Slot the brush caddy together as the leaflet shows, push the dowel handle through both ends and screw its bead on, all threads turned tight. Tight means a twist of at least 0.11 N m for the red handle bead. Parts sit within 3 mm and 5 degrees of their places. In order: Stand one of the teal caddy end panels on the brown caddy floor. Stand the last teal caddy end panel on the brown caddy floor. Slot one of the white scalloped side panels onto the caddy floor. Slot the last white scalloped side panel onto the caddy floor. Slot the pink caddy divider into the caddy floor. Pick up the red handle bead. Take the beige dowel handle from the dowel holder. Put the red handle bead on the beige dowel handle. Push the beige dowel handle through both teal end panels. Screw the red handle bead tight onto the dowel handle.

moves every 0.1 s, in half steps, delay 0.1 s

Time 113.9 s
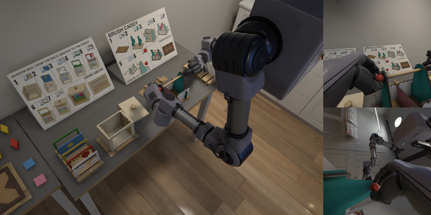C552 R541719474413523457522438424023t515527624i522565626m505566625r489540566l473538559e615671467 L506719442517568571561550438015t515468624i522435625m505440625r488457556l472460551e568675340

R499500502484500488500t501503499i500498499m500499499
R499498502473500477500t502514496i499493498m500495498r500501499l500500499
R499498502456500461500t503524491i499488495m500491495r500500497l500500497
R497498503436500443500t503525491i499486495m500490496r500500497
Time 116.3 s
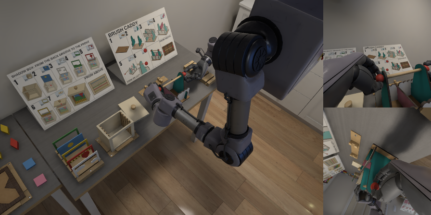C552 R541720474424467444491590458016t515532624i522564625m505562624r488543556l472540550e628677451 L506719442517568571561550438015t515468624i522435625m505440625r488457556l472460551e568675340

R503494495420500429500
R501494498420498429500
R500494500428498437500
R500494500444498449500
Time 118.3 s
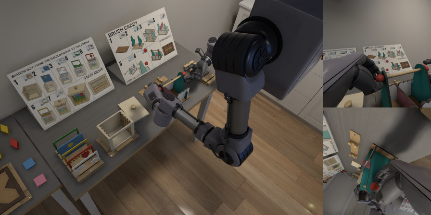C552 R541720474429465439480593470030t514525624i523570625m505569625r488541560l473539554e627677452 L506719442517568571561550438015t515468624i522436625m505440625r488457556l472460551e568675340

R497500505581502573500
R497500505581502573500r500499504l500499503
R497498505580502571500
R497496505581502573500t501500501l500500501
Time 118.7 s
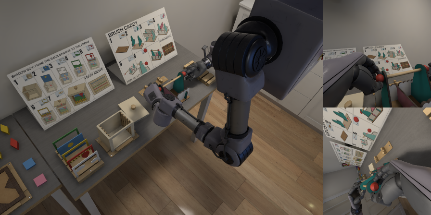C552 R540720474446474420432569524030t514524624i523570625m505569625r489540566l473537559e630677450 L506719442517568571561550438015t515468624i522436625m505440625r488457556l472460551e568675340

R497494503580500571500
R499494502580500571500
R499494502580500571500
R500494500580502571500
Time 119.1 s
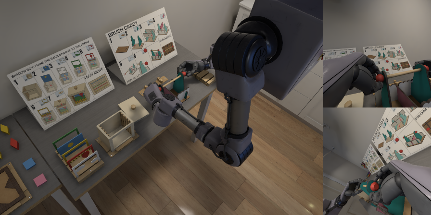C552 R540720474454500411411500546030t515524625i523570625m505569625r489540566l473538559e628676455 L506719442517568571561550438015t515468624i522436625m505440625r488457556l472460551e568675340

R501494498580500571500
R501494498578500571500
R502494499578500571500
R503494497581500573500
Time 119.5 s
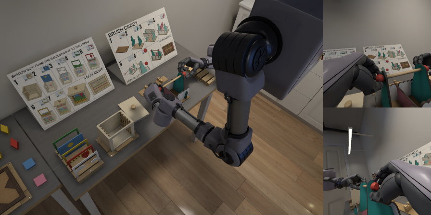C552 R540720474445525420432432526030t515524625i523570625m505569625r489540566l473538559e621674463 L506719442517568571561550438015t515468624i522436625m505440625r488457556l472460551e568675340

R505496495583498572500
R503498495582498570500
R505498495580498571500
R504500493580498571500
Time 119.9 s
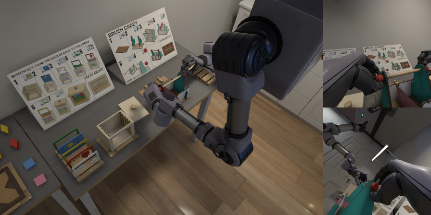C552 R540719474428534440479406472030t515524625i523570625m505569625r489540566l473538559e614670469 L506719442517568571561550438015t515468624i522436625m505440625r488457556l472460551e568675340

R504502493580500569500
R503504495563500555500
R503502497544498539500
R500500500525498522500
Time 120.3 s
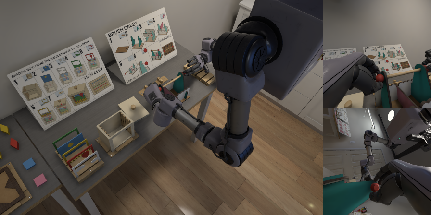C552 R541719474414524456518433428030t515524625i523570625m505569625r489540566l473538559e614671468 L506719442517568571561550438015t515468624i522436625m505440625r488457556l472460551e568675340

hold
hold
R500500500498500499500t500503500i500498500m500498500
R500498500495500495500t500506500i500495500m500495500
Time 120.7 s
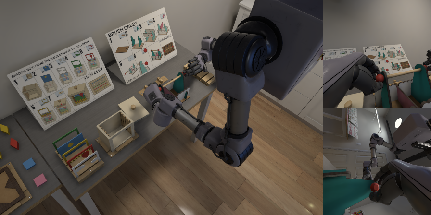C552 R541719474413522457523439424030t515524625i523570625m505569625r489540566l473538559e614671467 L506719442517568571561550438015t515468624i522436625m505440625r488457556l472460551e568675340

R498498501494500493500t500506500m500495500
R500500500491500490500t500506500i500495500m500495500
R498500501478500481500t500502499i500499500m500499500
R499498502462500467500t501512496i500494498m500496498r500500498l500500499
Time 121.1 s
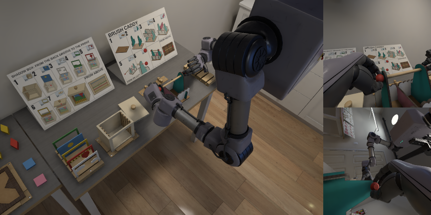C552 R541719474414525455518433428020t515529625i522565626m505563625r489540566l473538559e614671468 L506719442517568571561550438015t515468624i522436625m505440625r488457556l472460551e568675340

R497498503442500450500t502522492i499490497m500491496r500500497l500500497
R495498505430500437500t503526490i499487496m500489495r500500497
R495500505422500431500t504526489i499486495m500489495r500500497l500500498
R495502505420500429500t505527489i499485495m500488495r500500497l500500498
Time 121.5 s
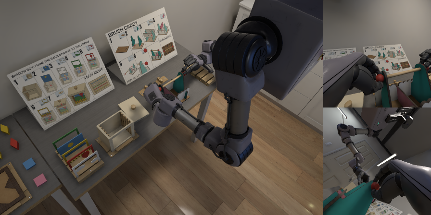C552 R540719474427534441484407466016t514532624i522564625m505562624r489540563l473538557e613669470 L506719442517568571561550438015t515468624i522435625m505440625r488457556l472460551e568675340

R497502505420500429500i499484495r500500497l500500498
R497504505422502429500r500500497l500500498
R497506503422502429500t505525490i499485495r500501497l500501498
R498506501420502429500t504524491i499486495m500490495l500501498
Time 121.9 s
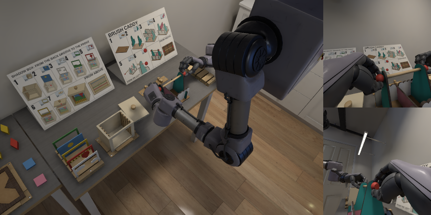C552 R540720474445527421436426520016t514532624i522564625m505562624r489540559l473538554e618672466 L506719442517568571561550438015t515468624i522436625m505440625r488457556l472460551e568675340

R498506501420500429500t504522492i499487496m500491496r500501498l500501498
R500508500419500427500t504521492r500501498l500501498
R500506500422502429500t504521493i499488496m500492497
R501506498420502429500t504520493r500501499l500501499
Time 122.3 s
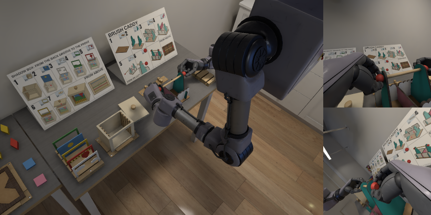C552 R540720474453502412412492546016t515532624i522564625m505562624r488542556l472539552e626675458 L506719442517568571561550438015t515468624i522436625m505440625r488457556l472460551e568675340

R501506498420500429500r500501500
R501506498419500427500
R503504497419500427500
R505504495419500427500
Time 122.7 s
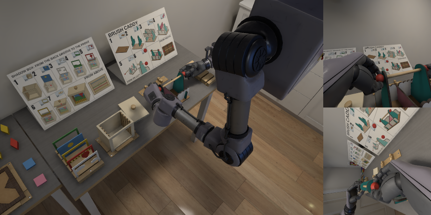C552 R540720474447476419428563529016t515532624i522564625m505562624r488543556l472540551e630677451 L506719442517568571561550438015t515468624i522436625m505440625r488457556l472460551e568675340

R503502495422500429500
R503500495420500429500
R505500495420500431500
R505498495418498430500
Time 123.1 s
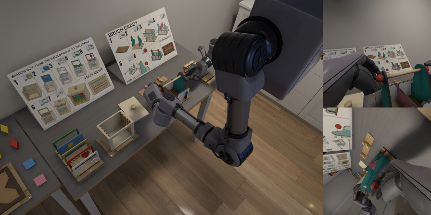C552 R541720473430466438474594478016t516532624i522564625m505561624r488543556l472540551e630677450 L506719442517568571561550438015t515468624i522436625m505440625r488457556l472460551e568675340

R503496495420498429500
R503496497420498429500
R501494498420500429500
R502494499423500433500
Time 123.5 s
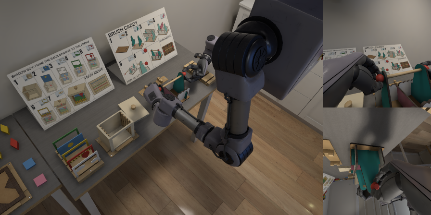C552 R541720473413476456520564426016t516532624i522564625m505561624r488543556l472540551e625676454 L506719442517568571561550438015t515468624i522436625m505440625r488457556l472460551e568675340

R502496499437498445500
R500496500456498461500
R500498500476500480500
R500500500492500494500
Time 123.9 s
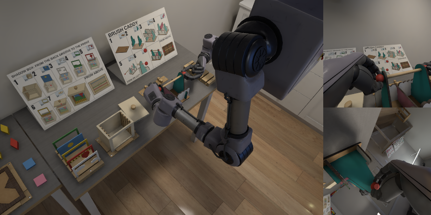C552 R541719473408494462536518408016t516532624i522564625m505561624r488543556l472540551e620674460 L506719442517568571561550438015t515468624i522436625m505440625r488457556l472460551e568675340

R500500500t502520493m500493497
hold
Rt502515496i499491498m500495498
R500500500503500503500t501505499i500497499m500498499
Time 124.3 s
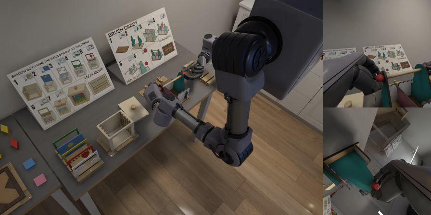C552 R541720473407494463536517408016t515532624i522564625m505562625r488543556l472540551e620674460 L506719442517568571561550438015t515468624i522436625m505440625r488457556l472460551e568675340

R500500500509500508500t501500500i500501500m500501500
R500502500520500519500t500500499
R500504500536500531500t500499500i500501500m500501500
R500506500555500549500m500501500
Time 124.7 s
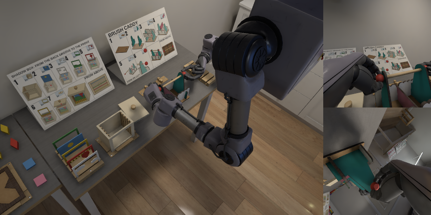C552 R541720473409488461534531411020t516530624i522566625m505563625r488543556l472540551e621674459 L506719442517568571561550438015t514468624i522436625m505440625r488457556l472460551e568675340

R498506501572500563500t500498500i500503500m500503500
R497506503580502571500t499495500i500504500m500505500r500499503l500499502
R497504503581502573500r500499505l500498505
R497504503580500571500i500501500m500503500r500499505l501498505
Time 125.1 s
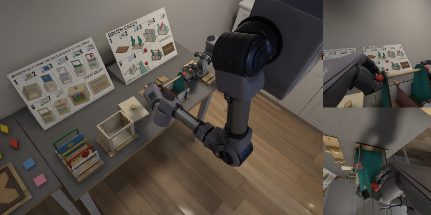C552 R541720473419469450504582444027t515526624i522569625m505567625r488542558l472539552e625676454 L506719442517568571561550438015t515468624i522436625m505440625r488457556l472460551e568675340

R495502505580500571500r500499505l500499505
R495500505580502571500r500499505l500500504
R495500505580502571500
R497500505580502571500
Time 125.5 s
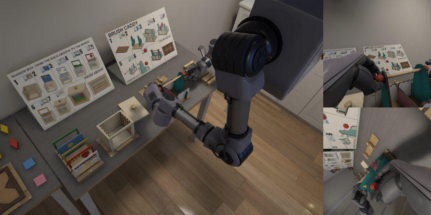C552 R540720473438467429454589499030t515524624i523570625m505569625r489540565l473538559e629677450 L506719442517568571561550438015t515468624i522436625m505440625r488457556l472460551e568675340

R497498505581500573500
R497496505578500571500
R497494505578502571500
R499494502580502571500
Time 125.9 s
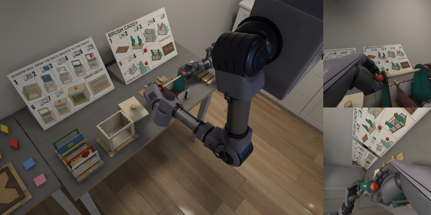C552 R540720474452485414417538540030t515524624i523570625m505569625r489540566l473538559e630677452 L506719442517568571561550438015t515468624i522436625m505440625r488457556l472460551e568675340

R498494501583502572500
R500492500580500571500
R502492499580500571500
R502494499583500572500
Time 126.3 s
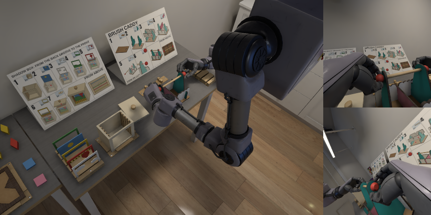C552 R540720474451513414417464542030t515524624i523570625m505569625r489540566l473538559e625675458 L506719442517568571561550438015t515468624i522436625m505440625r488457556l472460551e568675340

R501494498583500574500
R503496495583500572500
R505498495580498571500
R505498495580498571500
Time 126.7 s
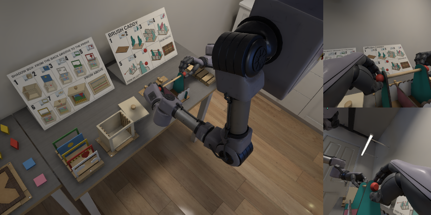C552 R540720474437533430454411501030t515524624i523570625m505569625r489540566l473538559e618672466 L506719442517568571561550438015t515468624i522436625m505440625r488457556l472460551e568675340

R503498495583498572500
R504500493580498569500
R505500495577498567500
R503502495566500556500
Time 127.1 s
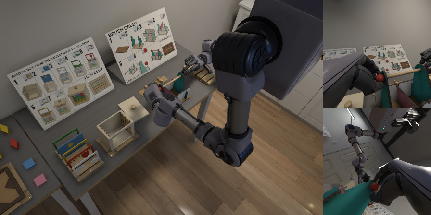C552 R540719474419530449503417445030t515524624i523570625m505569625r489540566l473538559e613670469 L506719442517568571561550438015t515468624i522436625m505440625r488457556l472460551e568675340

R501502498547500541500
R501502498525498522500
hold
hold
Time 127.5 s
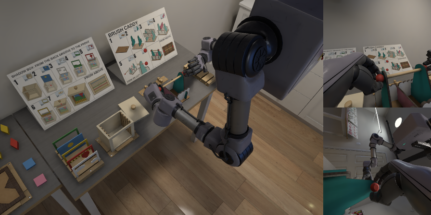C552 R540719473412522457523440423030t515524624i523570625m505569625r489540566l473538559e615671467 L506719442517568571561550438015t515468624i522436625m505440625r488457556l472460551e568675340

hold
R501500502498500499500t500504500i500496500m500497500
R501498502495500495500t500505500i500495500m500496500
R500498500494500493500t500505500i499495500m500496500
R500500500491500490500t500504500i499495500m500496500
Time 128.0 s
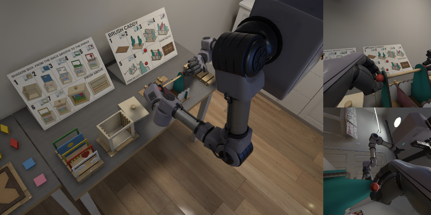C552 R540719474413522456522438425025t515527624i522567625m505567625r489540566l473538559e614671467 L506719442517568571561550438015t515468624i522436625m505440625r488457556l472460551e568675340

R498500501478500481500t500499500i500499500m500496501
R499498502462500469500t501505499i500497499m500499500
R497498503443500452500t502517495i499492497m500495497r500500498l500500498
R495500505428500435500t503527490i499487496m500491495r500500497
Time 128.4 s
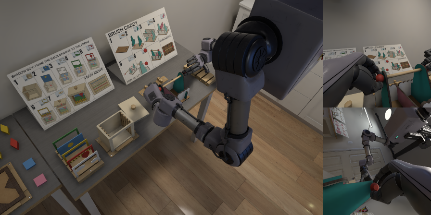C552 R540719474417527452511423437020t515528624i522564626m505562625r489540566l473538559e613670469 L506719442517568571561550438015t515468624i522436625m505440625r488457556l472460551e568675340

R495500505422500429500t504527489i499485495m500490495l500500497
R495500504422500431500t504527489i499484494m500489495r500500497
R497502503420502429500i499483494r500500497l500500498
R495504504420502429500t505526490l500500498
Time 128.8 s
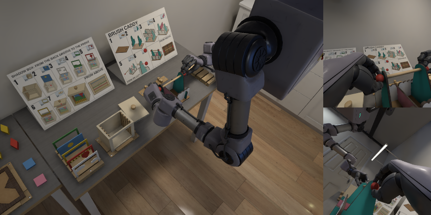C552 R540719474434534433465407488015t514532623i522564625m505562624r489540562l473538556e614670469 L506719442517568571561550438015t515468624i522436625m505440625r488457556l472460551e568675340

R497506503420500431500t505524491i499485495r500501497l500500498
R497506503420502429500t505523491m500490496l500501498
R498506501420502429500t505522492i499486496m500491497r500501497l500501498
R499506498418502430500t505521493i499487496m500492497l500501498
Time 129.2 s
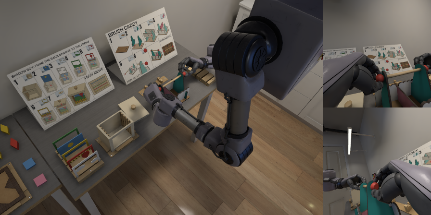C552 R540720474449519416423447535015t514532624i522563625m505561624r488541559l473538554e622674462 L506719442517568571561550438015t515468624i522436625m505440625r488457556l472460551e568675340

R499506498420502429500t505520493r500501498l500501498
R501506498422500429500t504518494i499488496m500493497
R501506496420500429500t504517494m500494497r500501499l500501499
R501506496420500429500t503516495i499489497
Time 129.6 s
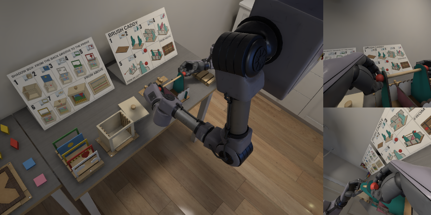C552 R540720474452492412413521545016t515532624i522564625m505561624r488542556l472540551e629676453 L506719442517568571561550438015t515468624i522436625m505440625r488457556l472460551e568675340

R503504495420500429500m500495498
R503504495420500429500t503518494i499489496
R503502495420500429500
R503500495420500429500
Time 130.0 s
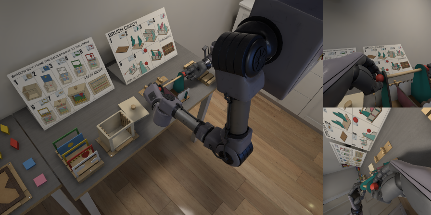C552 R540720473441470425443581512016t515531624i522563626m505561624r488543556l472540551e631677449 L506719442517568571561550438015t514468624i522436625m505440625r488457556l472460551e568675340

R503498495420498429500
R503496495420498429500t504521493i499487496m500493497
R503496495420498429500
R503494495418498430500
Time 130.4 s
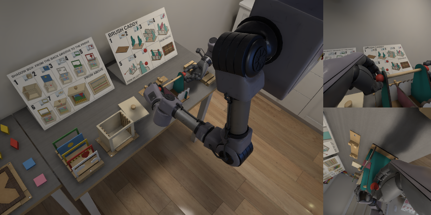C552 R541720473423467445492590457016t515532624i522563625m505561624r488543556l472540551e628677451 L506719442517568571561550438015t514468624i522436625m505440625r488457556l472460551e568675340

R501494498417500428500
R501494498420498431500
R499494498435498446500
R500494500456498461500t504519493
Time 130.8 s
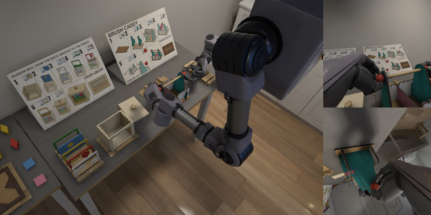C552 R541720473409485461530542414016t515532624i522563625m505561624r488543556l472540551e623675457 L506719442517568571561550438015t514468624i522436625m505440625r488457556l472460551e568675340

R500496500476498480500
R500498500492500494500
hold
hold
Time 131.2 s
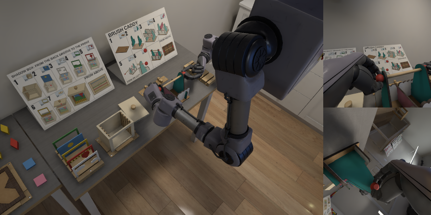C552 R541719473407494463536516408016t515532624i522564625m505561624r488543556l472540551e620674460 L506719442517568571561550438015t515468624i522436625m505440625r488457556l472460551e568675340

hold
R500502500503500503500t502515495i499490497m500495498
R500502500509500508500t501505499i500497499m500498499
R499502498520500519500t500499500i500501500m500501500
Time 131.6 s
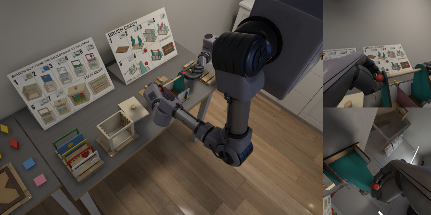C552 R541720473407494463536518408016t515532624i522564625m505561624r488543556l472540551e621674460 L506719442517568571561550438015t515468624i522436625m505440625r488457556l472460551e568675340

R499502498536500531500
R498504501555500549500m500501500
R497506503572500565500t499500500i500501500m500501500 Lt506477491i498521492m500501499
R497506503580500571500t500498500i500503500m500503500 Lt505482494i498517494m500499500
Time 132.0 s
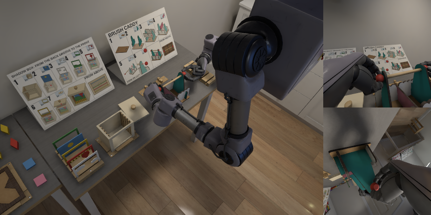C552 R541720473410482459528549417020t515529624i522566626m505562624r488543556l472540551e623675457 L506719442517568571561550438015t514468624i522436625m505440625r488457556l472460551e568675340

R497506503582502570500t500495500i500505500m500506500r500499503l500499502
R495504504580502571500t500495500i500503500r500499505l500499504 Lm500501500
R495502504580500571500t500497500m500504501r500499505l500499504 Lt504481494i498518494
R495500505583500572500r500499505l500499505
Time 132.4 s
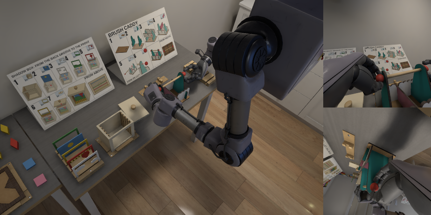C552 R540720473425466443487592463029t515525624i523570626m505568624r488542558l472539553e628677451 L506719442517568571561550438016t515468624i522435625m505439625r488457556l472460551e568675340

R495498505581502573500r500499505l500499504 Lt504480493i498519493
R497498505580502571500r500499504l500499504 Lt504479493m500502500
R497498505580502569500 Lm500502499
R497496505581502573500 Lt505478492i498520492
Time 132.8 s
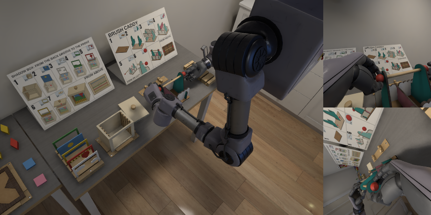C552 R540720473444472422437576518030t515524624i523570626m505569625r489541565l473538558e630677449 L506719442517568571561550438016t515468624i522435625m505439625r488457556l472460551e568675340

R497494505580500571500r500500501 Lm500502499
R499494504580500571500
R499494502583500572500
R500494500580502571500 Lt505477491i498521492m500503499
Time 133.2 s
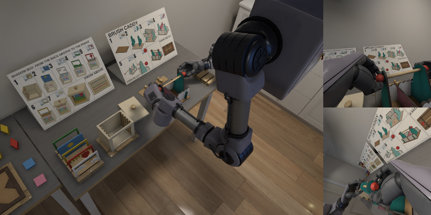C552 R540720474453496412412510547030t515524624i523570626m505569625r489540566l473538560e628676454 L506719442517568571561550438016t515468624i522436625m505439625r488457556l472460551e568675340

R501494498583500572500 Lt505476491
R501494498580500571500
R501494498580500571500
R503494497583500572500
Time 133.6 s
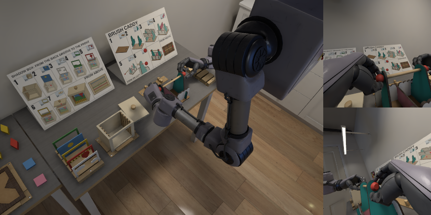C552 R540720474447522418427439531030t515524624i523570626m505569625r489540566l473538560e622674462 L506719442517568571561550438015t515468624i522436625m505439625r488457556l472460551e568675340

R505496495583498572500
R505498495580498571500
R503500495580498571500
R504500493582500570500
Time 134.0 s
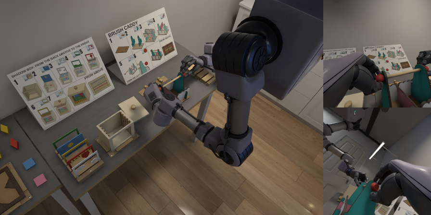C552 R540719474430534437473406479030t515524624i523570626m505569625r489540566l473538560e615670469 L506719442517568571561550438015t515468624i522436625m505439625r488457556l472460551e568675340

R505500495580500569500
R505504495563498555500
R501502498546498539500
R499502498524500520500
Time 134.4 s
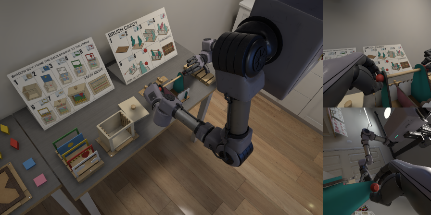C552 R540719473414525455516430431030t515524624i523570626m505569625r489540566l473538560e614671468 L506719442517568571561550438015t515468624i522436625m505439625r488457556l472460551e568675340

R502500499508500506500
hold
hold
R498500501498500499500t500501500i500497500m500498500
